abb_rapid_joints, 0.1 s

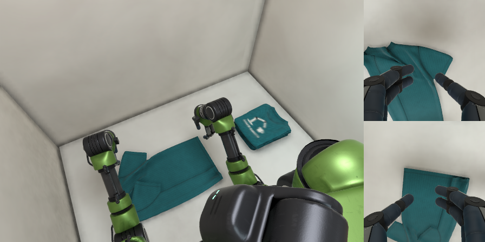R joints 2 11 118 10 -90 168, 550 -218 181, 0 0 -100, -97 -24 0, 36, tips 0 -27 145, 12 26 146, -12 26 147. L joints -3 19 106 9 -87 168, 610 173 181, 0 0 -100, 95 -31 0, 36, tips 0 27 145, 12 -26 146, -12 -26 147. Torso joints 636. Base. Camera 41 99 1107, 53 -23 -82, -44 -90 -4
T_ROB_R: MoveAbsJ [2.1,11.4,118.1,10.2,-90.5,168.0], vmax, fine, tool0;
T_ROB_R: g_MoveTo 36.4;
T_ROB_R: Set_thumb [0.0,-27.1,145.2];
T_ROB_R: Set_index [11.5,26.5,146.5];
T_ROB_R: Set_middle [-11.5,26.3,147.0];
T_ROB_L: MoveAbsJ [-3.3,19.5,106.2,9.2,-86.5,167.9], vmax, fine, tool0;
T_ROB_L: g_MoveTo 36.3;
T_ROB_L: Set_thumb [0.0,27.2,145.5];
T_ROB_L: Set_index [11.5,-26.1,146.4];
T_ROB_L: Set_middle [-11.5,-26.4,147.0];
Set_torso [635.7];
Set_base [0.0,0.0,0.0];

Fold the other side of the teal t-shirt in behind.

T_ROB_R: MoveAbsJ [2.1,11.5,117.6,10.3,-90.1,168.0], vmax, fine, tool0;
T_ROB_R: g_MoveTo 35.6;
T_ROB_R: Set_index [11.5,26.2,146.4];
T_ROB_R: Set_middle [-11.5,24.3,146.0];
T_ROB_L: MoveAbsJ [-3.4,19.7,105.5,9.5,-86.2,167.5], vmax, fine, tool0;
T_ROB_L: g_MoveTo 33.7;
T_ROB_L: Set_thumb [0.0,25.1,144.5];
T_ROB_L: Set_index [11.5,-25.1,146.4];
T_ROB_L: Set_middle [-11.5,-23.4,146.0];
Set_base [0.0,0.1,0.0];
